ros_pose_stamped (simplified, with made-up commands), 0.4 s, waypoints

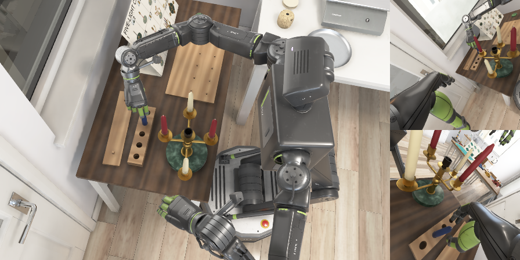R 530 -126 169, 1 0 -100, -28 96 0, 36, tips 15 21 124, 24 72 125, 6 72 126, -10 40 66, -21 39 60. L 361 325 399, 0 0 -100, -76 64 0, 96, tips 15 12 123, 21 -106 124, 4 -106 125, -13 -107 122, -28 -104 102. Base. Camera 382 533 1448, -4 -41 -91, -100 -1 5
right_pose: {position: {x: 0.5301, y: -0.1261, z: 0.1691}, orientation: {x: -0.139, y: 0.990, z: -0.001, w: 0.003}}
right_gripper: {position: 0.0359}
right_thumb: {thumb_x: 0.0148, thumb_y: 0.0214, thumb_z: 0.1242}
right_index: {index_x: 0.0242, index_y: 0.0724, index_z: 0.1254}
right_middle: {middle_x: 0.0063, middle_y: 0.0722, middle_z: 0.1256}
right_ring: {ring_x: -0.0097, ring_y: 0.0405, ring_z: 0.0663}
right_little: {little_x: -0.0213, little_y: 0.0386, little_z: 0.0599}
left_pose: {position: {x: 0.3610, y: 0.3246, z: 0.3994}, orientation: {x: -0.422, y: 0.907, z: -0.001, w: 0.000}}
left_gripper: {position: 0.0960}
left_thumb: {thumb_x: 0.0151, thumb_y: 0.0120, thumb_z: 0.1231}
left_index: {index_x: 0.0211, index_y: -0.1057, index_z: 0.1242}
left_middle: {middle_x: 0.0040, middle_y: -0.1062, middle_z: 0.1253}
left_ring: {ring_x: -0.0125, ring_y: -0.1069, ring_z: 0.1215}
left_little: {little_x: -0.0281, little_y: -0.1044, little_z: 0.1022}
base: {forward: 0.0000, left: 0.0000, turn_left: 0.000}

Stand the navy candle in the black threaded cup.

right_pose: {position: {x: 0.5310, y: -0.1259, z: 0.1289}, orientation: {x: -0.140, y: 0.990, z: -0.001, w: 0.003}}
right_gripper: {position: 0.0358}
right_thumb: {thumb_x: 0.0150, thumb_y: 0.0207, thumb_z: 0.1241}
right_index: {index_x: 0.0242, index_y: 0.0722, index_z: 0.1255}
right_little: {little_x: -0.0210, little_y: 0.0386, little_z: 0.0600}
left_pose: {position: {x: 0.3612, y: 0.3244, z: 0.3994}, orientation: {x: -0.422, y: 0.907, z: -0.001, w: 0.000}}
